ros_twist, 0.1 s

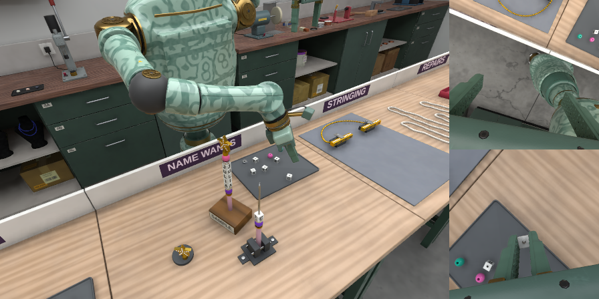R 518 33 105, 30 30 -91, 71 -70 0, 15. L 283 350 395, 0 0 -100, 0 -100 0, 110. Base. Camera 858 -472 564, -65 48 -59, 63 78 -7

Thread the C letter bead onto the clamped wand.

right_twist: {linear: {x: 0.089, y: -0.146, z: 0.145}, angular: {x: 0.01, y: -0.03, z: 0.29}}
right_gripper: {position: 0.011}
left_twist: {linear: {x: 0.000, y: 0.000, z: 0.000}, angular: {x: 0.00, y: 0.00, z: 0.00}}
left_gripper: {position: 0.110}
cmd_vel: {linear: {x: 0.000, y: 0.000}, angular: {z: 0.00}}
